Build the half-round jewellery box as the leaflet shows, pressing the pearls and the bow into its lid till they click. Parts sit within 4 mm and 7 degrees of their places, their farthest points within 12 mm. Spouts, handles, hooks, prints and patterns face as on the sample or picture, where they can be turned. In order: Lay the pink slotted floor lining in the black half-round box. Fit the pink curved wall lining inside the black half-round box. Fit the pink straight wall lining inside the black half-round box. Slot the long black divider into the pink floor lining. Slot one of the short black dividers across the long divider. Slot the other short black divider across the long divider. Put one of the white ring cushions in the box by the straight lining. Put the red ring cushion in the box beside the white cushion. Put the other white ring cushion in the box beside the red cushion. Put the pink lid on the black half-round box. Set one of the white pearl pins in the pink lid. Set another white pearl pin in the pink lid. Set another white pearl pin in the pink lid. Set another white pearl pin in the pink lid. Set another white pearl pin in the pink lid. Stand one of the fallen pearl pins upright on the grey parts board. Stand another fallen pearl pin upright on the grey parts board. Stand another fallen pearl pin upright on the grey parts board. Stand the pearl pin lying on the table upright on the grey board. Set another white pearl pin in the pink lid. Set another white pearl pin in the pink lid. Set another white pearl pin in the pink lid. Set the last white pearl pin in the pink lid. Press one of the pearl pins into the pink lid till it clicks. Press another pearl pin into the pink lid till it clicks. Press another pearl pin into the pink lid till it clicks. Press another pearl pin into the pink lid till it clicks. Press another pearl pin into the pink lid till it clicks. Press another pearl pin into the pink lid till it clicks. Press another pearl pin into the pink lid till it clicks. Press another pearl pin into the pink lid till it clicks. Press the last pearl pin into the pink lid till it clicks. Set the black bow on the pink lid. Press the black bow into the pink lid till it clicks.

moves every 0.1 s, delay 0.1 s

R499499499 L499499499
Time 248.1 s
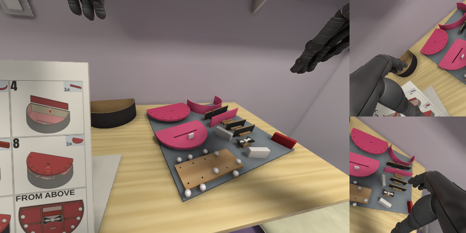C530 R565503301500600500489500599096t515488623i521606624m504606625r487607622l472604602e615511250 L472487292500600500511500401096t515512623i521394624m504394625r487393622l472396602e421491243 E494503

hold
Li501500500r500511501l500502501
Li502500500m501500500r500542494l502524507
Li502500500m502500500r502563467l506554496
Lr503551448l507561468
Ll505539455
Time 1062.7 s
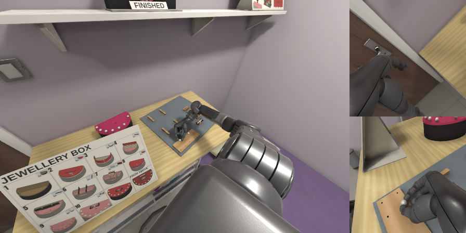C544 R510648355499568427400506507002t515534624i516560625m507544568r490542560l479540555e577597329 L316586270501600499535499407096t515513623i523396625m506394626r490460566l479461559e379556199 E453543

hold
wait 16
Rt499503499
Rt499501500i500499500
Rt500499500i500501500
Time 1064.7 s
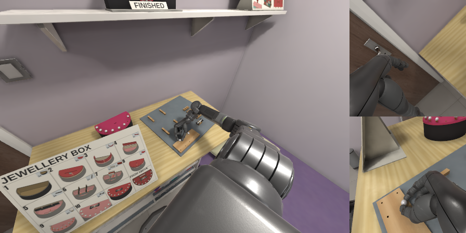C544 R510648355499569427400506507002t515534624i516560625m507544568r490542560l479540555e577597329 L316586270501600499535499407096t515513623i523396625m506394626r490460566l479461559e379556199 E453543

Ri500501500
Rt501498500i500502500
hold
hold
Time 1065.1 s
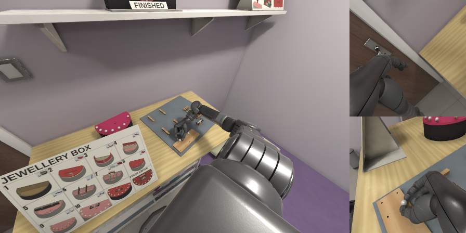C544 R510648355499569427400506507005t515533624i516561625m507544568r490542560l479540555e577597329 L316586270501600499535499407096t515513623i523396625m506394626r490460566l479461559e379556199 E453543

Rt500498500m500500502r500500502l500500502
Ri500501500r500498503l500499503
Rm499501503r500499504
Rt500499500i500501500m499500502r500499503l501499503
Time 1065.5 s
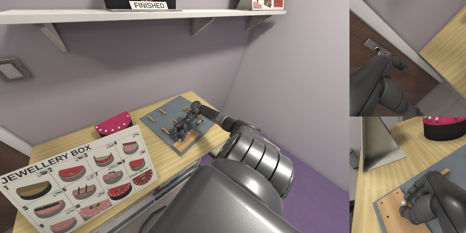C544 R510648355499569427400506507007t515531624i516562625m507544569r490541562l478540556e577597329 L316586270501600499535499407096t515513623i523396625m506394626r490460566l479461559e379556199 E453543

R500497500m500500502r500500502
R500493501i499501500m500500502r500500502
R500488502501500500500m500500502l500500501
R500484503503501500500m500500502
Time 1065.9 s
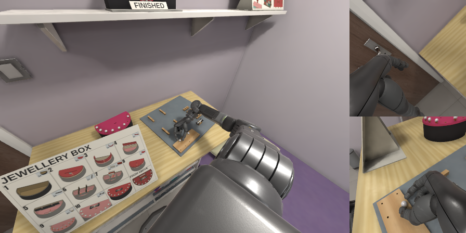C544 R510646355499569427400506507009t515530624i515564625m506544572r490540566l479539559e577596329 L316586270501600499535499407096t515513623i523396625m506394626r490460566l479461559e379556199 E453543

R501485502508502500500
R501488499513503499500m500500501
R501492495517503499500
R501493494518503499500e526479490
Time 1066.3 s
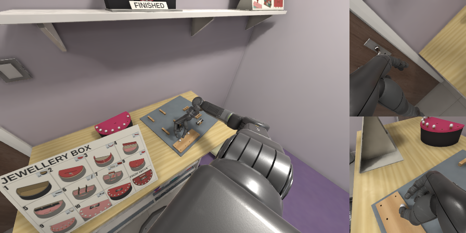C544 R510642356498577437401505510009t515530624i515564625m506544574r490540566l479539560e582592328 L316586270501600499535499407096t515513623i523396625m506394626r490460566l479461559e379556199 E453543

R501494494518503499500
R500494494518504499500
R500495494518504499500
R500494494518503498500
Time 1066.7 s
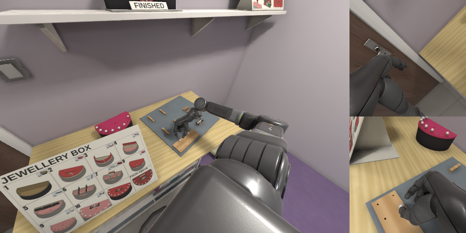C544 R510640355496591459401503516009t515530624i515564625m506544574r490540566l479539560e592585324 L316586270501600499535499407096t515513623i523396625m506394626r490460566l479461559e379556199 E453543

R500494494518503498500
R500495494518504498500
R500496494517504498500
R500495494515503497500
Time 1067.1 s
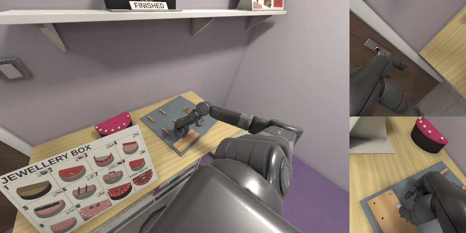C544 R510639354498599486403501522009t515530624i515564625m506544574r490540566l479539560e599583315 L316586270501600499535499407096t515513623i523396625m506394626r490460566l479461559e379556199 E453543

R500496496512502498500
R500497497508501499500
R500499499504501499500
hold
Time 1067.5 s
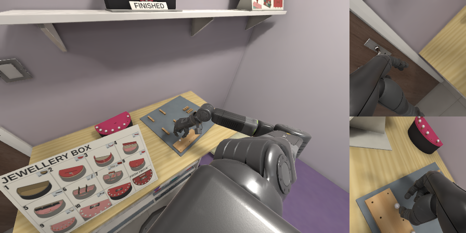C544 R510637353499600499403500524009t515530624i515564625m506544574r490540566l479539560e601584311 L316586270501600499535499407096t515513623i523396625m506394626r490460566l479461559e379556199 E453543

R500500499501500500500
R500499499
hold
hold
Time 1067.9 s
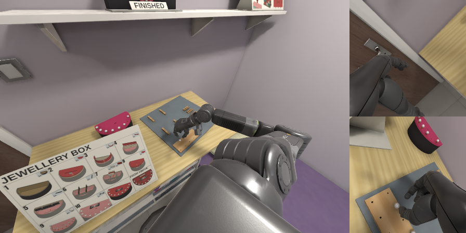C544 R510638353500600500403500525009t515530624i515564625m506544574r490540566l479539560e601584311 L316586270501600499535499407096t515513623i523396625m506394626r490460566l479461559e379556199 E453543

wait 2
Rt500494502i500507502m499500506
Rt499481503i502521503m499504524
Rt500468501i505532501m498526544
Rt500466497i505532497m497550544
Rt501475496i507521496m500556526
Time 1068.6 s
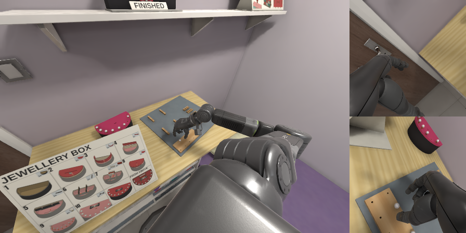C544 R510638353500600500403500525039t514512627i517585628m505548600r490540566l479539560e601584311 L316586270501600499536499407096t515513623i523396625m506394626r490460566l479461559e379556199 E453543

Rm503536506
Rm503518499
hold
hold
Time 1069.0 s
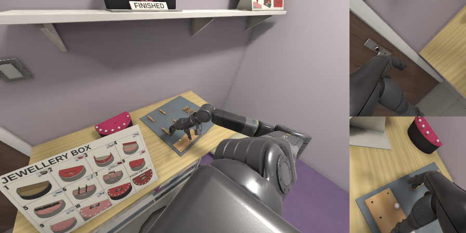C544 R510638353500600500403500525096t515488623i523605625m506603625r490540566l479539560e601584311 L316586270501600499535499407096t515513623i523396625m506394626r490460566l479461559e379556199 E453543

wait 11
R500500500t500505501i500499500m500498500
R500501500t500511501i500493501m500492500
R500502499t500516501i500488500m500487500
R500502499t500514500i500492499m500487500
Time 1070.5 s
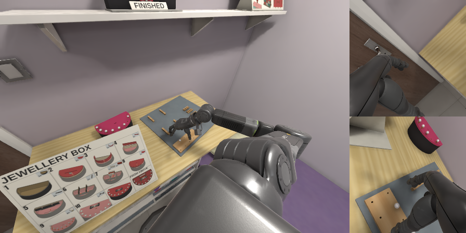C544 R510638353500600500403500525094t515493624i523600626m506603625r490540566l479539560e601584311 L316586270501600499535499407096t515513623i523396625m506394626r490460566l479461559e379556199 E453543

R500502500t499513500i500495498m500487500
R500501500t499513500i500494499m500488500
R500501500t500514500i500489500m500488500
R500502499t500512500i500487500m500488500
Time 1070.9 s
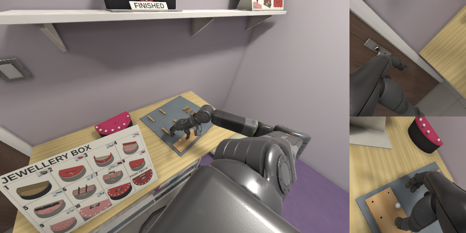C544 R510639353500600500403500525059t515512624i523589625m506584625r490540566l479539560e601585311 L316586270501600499535499407096t515513623i523396625m506394626r490460566l479461559e379556199 E453543

Rt500510500i500488500m500488500
R501502499t500508500i500488500m500488500
R500502500t500508500i500488500m500488500
R500502500t500507500i500488500m500495500
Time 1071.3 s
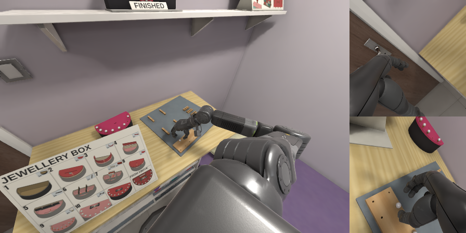C544 R510640353500600500403500525034t515524624i523575625m506571625r490540566l479539560e601585311 L316586270501600499535499407096t515513623i523396625m506394626r490460566l479461559e379556199 E453543

R500501500t500503500i500495500m500496500
R500501499i500498500m500500501
R500502499t501511497i500495499m500493498r500500499l500501499
Rt500501500i500498500m500499500r500499500l500501500
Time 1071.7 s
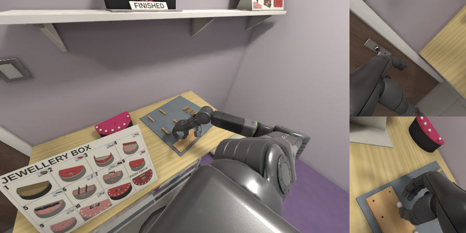C544 R510641353500600500403500525020t515529624i523565625m506564625r490540566l479539560e601585311 L316586270501600499535499407096t515513623i523396625m506394626r490460566l479461559e379556199 E453543

R500501500t501510498i499495499m500494498r500500499l500500499
R500502500t500496501i500501500m500502501r500500501l501500501e500497502
R500502499
R500502499i501502501
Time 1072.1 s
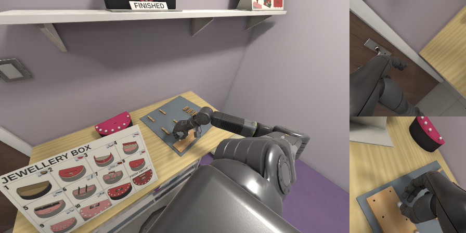C544 R510642353500600500403500525009t516536623i523561625m506560624r490540565l479539559e601585311 L316586270501600499535499407096t515513623i523396625m506394626r490460566l479461559e379556199 E453543

R500502499
R500502500
R500504500
R500507500
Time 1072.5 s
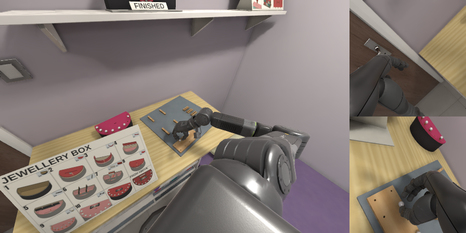C544 R510643353500600500403500525016t515531624i524563626m506563625r490540567l479539560e601585311 L316586270501600499536499407096t515513623i523396625m506394626r490460566l479461559e379556199 E453543

R500509500
R500508499
R500504499
R500501499
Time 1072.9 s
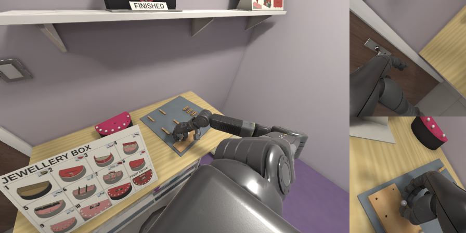C544 R510647353500600500403500525016t515531624i524563626m506563625r490540567l479539560e600586311 L316586270501600499535499407096t515513623i523396625m506394626r490460566l479461559e379556199 E453543

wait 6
Rt500501500i500498500m500498500
Rt500504500i500494500m500495500
Rm500495500
Rt500504501i500494500m500495500
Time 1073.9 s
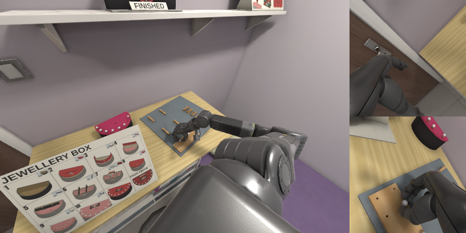C544 R510647353500600500403500525013t515532624i524561626m506561625r490540567l479539560e600586311 L316586270501600499535499407096t515513623i523396625m506394626r490460566l479461559e379556199 E453543

Rt500501501i500494500m500495500
Rt500499500i500494500m500500499
Rt500505498i499498499m500498499r500500499l500500499
Rt500509497i499499498m500498498r500500497l500500497
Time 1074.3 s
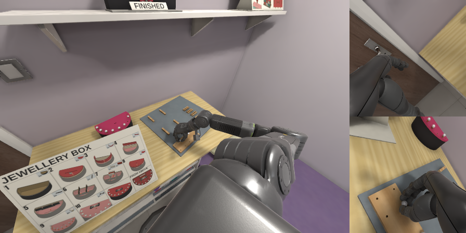C544 R510647353500600500403500525008t515533625i524554626m506557625r490540567l479539560e600586311 L316586270501600499535499407096t515513623i523396625m506394626r490460566l479461559e379556199 E453543

Rt500507498i499500499
Rm500498499r500500497
Ri499498499m500497499r500500497l500500498
Ri499497499r500501498
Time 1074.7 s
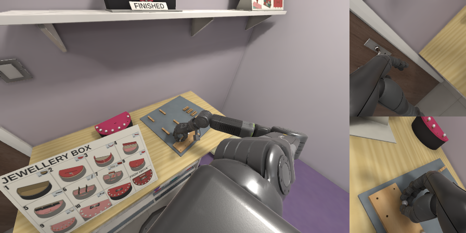C544 R510647353500600500403500525007t515535624i524556626m506558625r490540563l479539557e600586311 L316586270501600499535499407096t515513623i523396625m506394626r490460566l479461559e379556199 E453543

hold
hold
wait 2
Rr500501499l500501499
hold
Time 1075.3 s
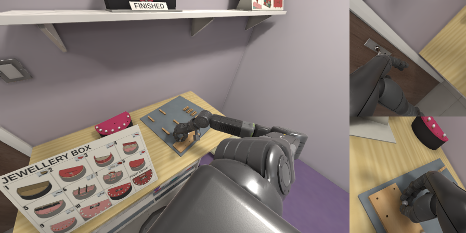C544 R510647353500600500403500525007t515535624i524555626m507557625r490541561l479540556e600586311 L316586270501600499535499407096t515513623i523396625m506394626r490460566l479461559e379556199 E453543

R500497500
R500493500r500500499
R497486501
R491480502500499499500l501500499
R480476506500498499500t501506499
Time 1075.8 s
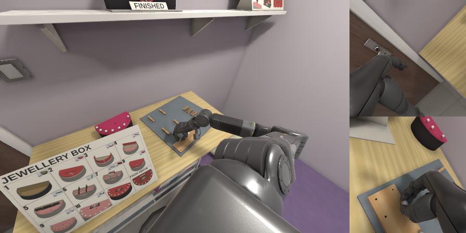C544 R510645353500600500403500525007t515535624i524555626m507557625r490541560l478540555e600585311 L316586270501600499535499407096t515513623i523396625m506394626r490460566l479461559e379556199 E453543

R465475510500497500500
R459477512500497500500e474472549
R462480512501497499500e474467546
R470484510e476489529
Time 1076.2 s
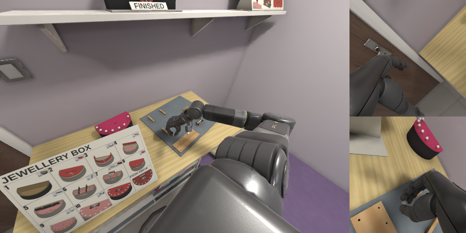C544 R498635357501600500402501521006t516535625i524556626m507557625r490541560l479540554e593578326 L316586270500600499536499407096t515513623i523396625m506394626r490460566l479461559e379556199 E453543

R471484510500498500500e474523514
R465484510500498501500e463548508
R458482512501497500500e452547511
R452482513501496500500
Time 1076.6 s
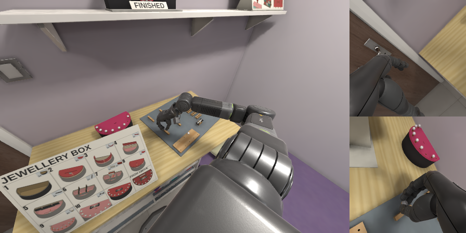C544 R485629361502600500402502518006t516535625i524556626m507557625r490541560l479540554e582583334 L316586270501600499536499407096t515513623i523396625m506394626r490460566l479461559e379556199 E453543

R447482515501495500500
R445486516501496500500
R444489516501496500500t499506498r499500499
R446494516501496500500
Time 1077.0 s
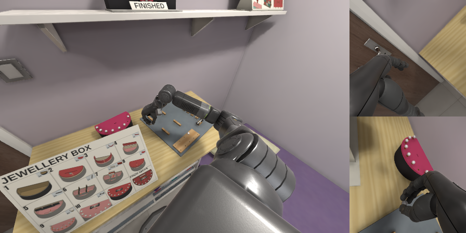C544 R464623367503600501401503512006t516535625i524556626m507557625r490541560l479540554e557595340 L316586270501600499536499407096t515513623i523396625m506394626r490460566l479461559e379556199 E453543

R445497516501495500500
R445500517501496499500
R446501516501496500500
R456506514501497500500
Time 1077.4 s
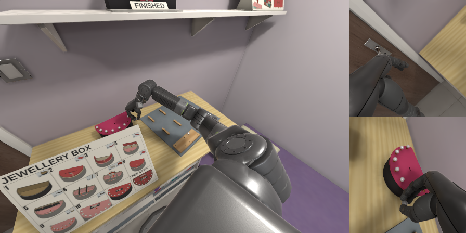C544 R441622374504600501400504506006t515535625i524556626m507557625r490541559l479540554e531595344 L316586270501600499536499407096t515513623i523396625m506394626r490460566l479461559e379556198 E453543

R468513510501498501500
R483516506501499501500
R494514503
R500508501
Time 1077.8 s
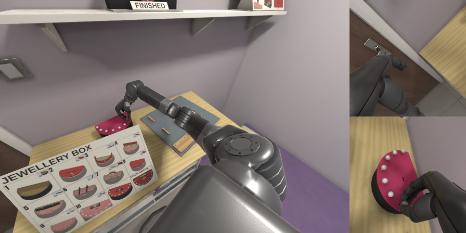C544 R427628378505600502400505502006t515535625i524556626m507557625r490541559l479540554e516592342 L317586270501600499536499407096t515513623i523396625m506394626r490460566l479461559e380556198 E453543

R502504500
R501501500
R501500500
hold
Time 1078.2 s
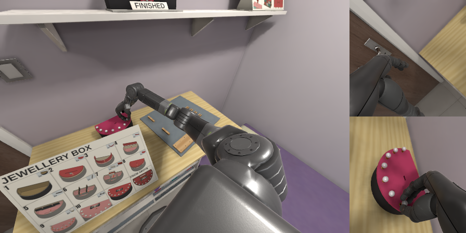C544 R427630378504600502400504502006t515535625i524556626m507557625r490541559l479540554e516593342 L316586270501600499536499407096t515513623i523396625m506394626r490460566l479461559e379556198 E453543

hold
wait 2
R502499500
R503499500
hold
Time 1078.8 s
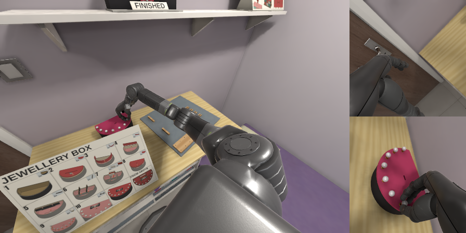C544 R427630378504600502400504502006t515535625i524556626m507557625r490541559l479540554e516593342 L316586270501600499535499407096t515513623i523396625m506394626r490460566l479461559e379556198 E453543

hold
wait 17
R500501499500500498500t500510497i499495498m499495498
R499504499500500496500t501516494i499492497m499493497r500501499l500501499
R499505499m499492497r500501498l500501498
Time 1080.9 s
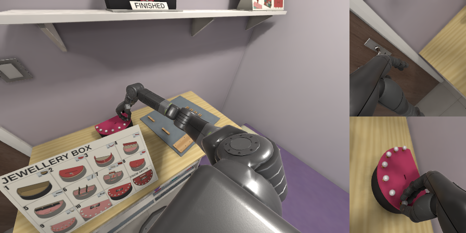C544 R427631378506600502400506502005t515536624i524555625m506557625r490541559l479541554e514593342 L316586270501600499535499407096t515513623i523396625m506394626r490460566l479461559e379556198 E453543

R501506499t501516494
R503508499r500501498l500500498
R504509499t500514495r500501498
R504508500
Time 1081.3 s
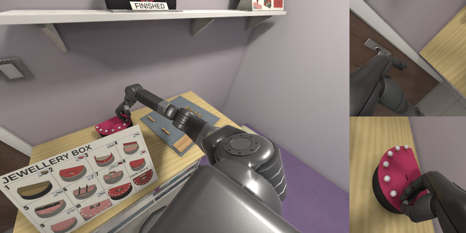C544 R426632378507600503400507502003t516538624i524554625m505557625r490542557l478541552e514593342 L316586270501600499535499407096t515513623i523396625m506394626r490460566l479461559e379556199 E453543

hold
R503505501
R502503501
hold
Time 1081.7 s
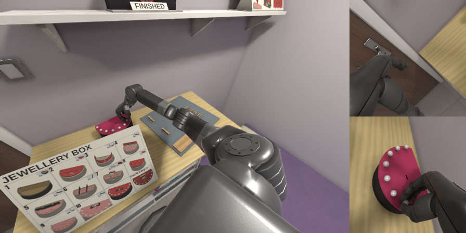C544 R426631378507600503400507502003t516538624i524554625m505557625r490543556l478541551e514593342 L316586270501600499535499407096t515513623i523396625m506394626r490460566l479461559e379556199 E453543

R503503500
R503503500
hold
hold
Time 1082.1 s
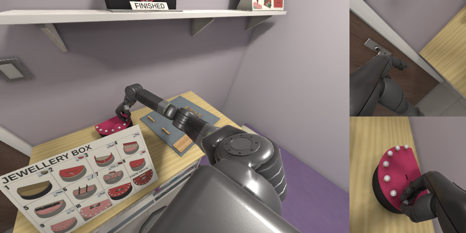C544 R426631378507600503400507502003t516538624i524554625m505557625r490543556l478541551e514593342 L316586270501600499535499407096t515513623i523396625m506394626r490460566l479461559e379556199 E453543

hold
hold
hold
hold
hold
Rm500491496
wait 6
Rt499513496i498493497
hold
hold
hold
hold
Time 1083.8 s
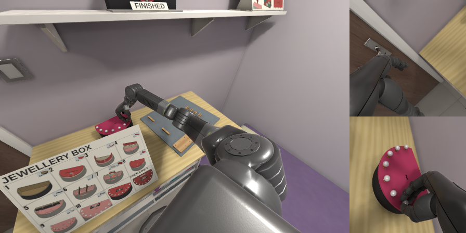C544 R426631378507600503400507502003t515537624i524553625m506557625r490543556l478541551e514593342 L316586270501600499536499407096t515513623i523396625m506394626r490460566l479461559e379556199 E453543

hold
hold
hold
hold
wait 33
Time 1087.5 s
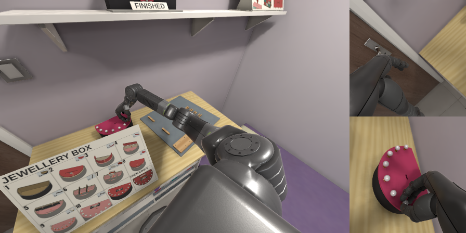C544 R426631378507600503400507502003t515537624i524553625m506557625r490543556l478541551e514593342 L316586270501600499535499407096t515513623i523396625m506394626r490460566l479461559e379556199 E453543

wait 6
Rt499514495i498494498m500490495
hold
hold
hold
R504502501499500505500t499516494i498493497
R505502501499500509500t500518493i498492497m500489495
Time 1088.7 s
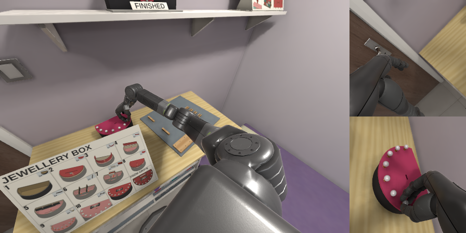C544 R426631378507600502400507502003t515537624i524554625m506557625r490543556l478541551e515593342 L316586270501600499535499407096t515513623i523396625m506394626r490460566l479461559e379556199 E453543

R505504500499500507500
R504507499499500503500
R504509499
R504511499
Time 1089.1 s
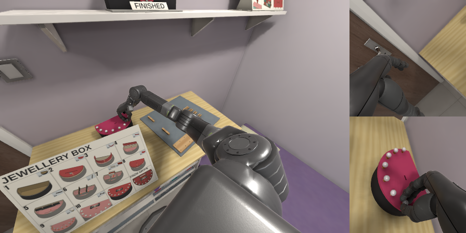C544 R427631378498600501400498502003t515537624i524553625m507557625r490543556l478541551e518596341 L316586270501600499535499407096t515513623i523396625m506394626r490460566l479461559e379556199 E453543

R505513499
R505515499
R505514499
Rt502519493m499491497
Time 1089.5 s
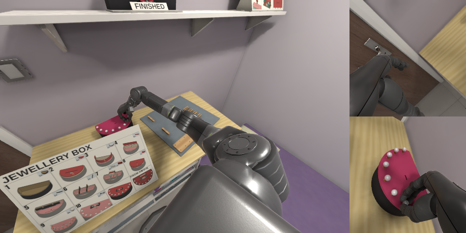C544 R427632378497600501400497502003t515537624i524553625m506556624r490543556l478541551e518596341 L316586270501600499535499407096t515513623i523396625m506394626r490460566l479461559e379556199 E453543

R504510500
R503507500
R502504501
R501501501
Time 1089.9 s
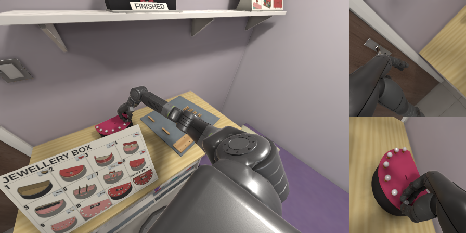C544 R427632378497600501400497502003t516537624i524553625m506556624r490543556l478541551e518596341 L316586270501600499535499407096t515513623i523396625m506394626r490460566l479461559e379556199 E453543

hold
R502502500
Ri497492496m500490495
hold
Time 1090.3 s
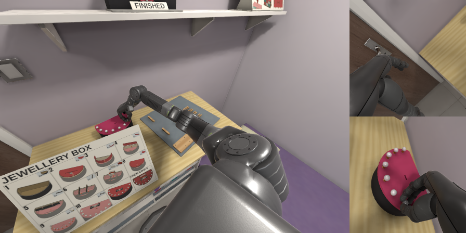C544 R427632378498600501400498502003t516537624i524553625m506556625r490543556l478541551e518596341 L316586270501600499536499407096t515513623i523396625m506394626r490460566l479461559e379556199 E453543

hold
hold
hold
hold
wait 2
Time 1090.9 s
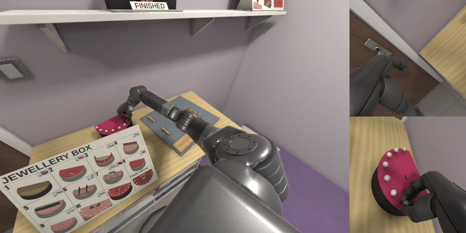C544 R427632378498600501400498502003t516537624i523554625m506556625r490543556l478541551e518596341 L316586270501600499536499407096t515513623i523396625m506394626r490460566l479461559e379556199 E453543

hold
hold
hold
hold
hold
hold
hold
hold
hold
hold
hold
hold
hold
Rt500518493i499492497m499489495
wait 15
R502501500t499515495i498494498l500501500
Rt499512496i498496499m501491496
R501500500t499510497i499497499m501492496
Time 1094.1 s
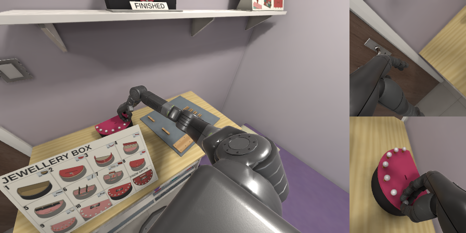C544 R427632378498600501400498502003t516537624i524554625m505556625r490543556l478542551e518596341 L316586270501600499535499407096t515513623i523396625m506394626r490460566l479461559e379556199 E453543

Rt498508497m500493496
Rt498508498i499498499m499494497
Rt498507498
Rm500495498
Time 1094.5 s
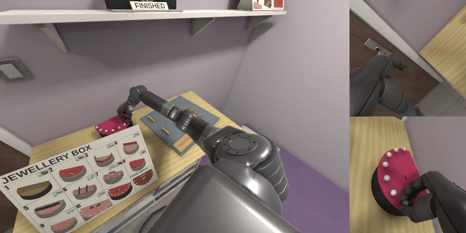C544 R427632378499600501400499502004t515536624i524554625m506556625r490543556l478542551e518596341 L316586270501600499535499407096t515513623i523396625m506394626r490460566l479461559e379556199 E453543

Rt499506498r500500501l501499501
hold
Ri500499500
Rt499503499m500498499
Rt500501500i499500500m499500500r500500499l500501499
Rt500499500i500501500m500501500
Rt500498500i500502500m500502500
